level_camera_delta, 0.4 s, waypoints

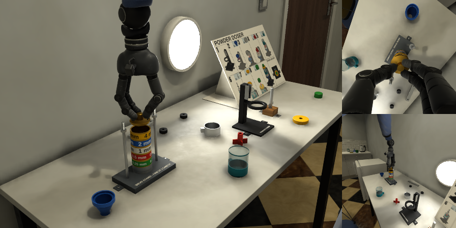R -93 403 920, 0 100 0, -97 0 25, 9, tips 0 -16 176, 15 16 178, -15 15 178. Base. Camera 604, -1 41 91, 100 2 0

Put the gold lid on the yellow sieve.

R499500499500500500491t500505498i500495498m500498499 B500500500
